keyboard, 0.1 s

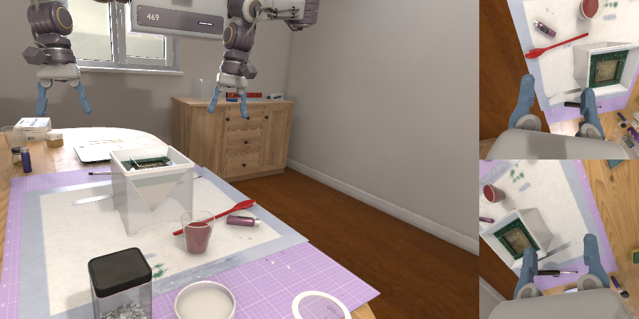R -361 126 633, 12 98 -13, -93 7 -35, 72. L -21 124 763, -8 99 -13, -97 -11 -20, 72. Base. Camera 1166, 2 31 95, 100 -7 0

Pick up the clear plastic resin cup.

B 15 21 -1.9
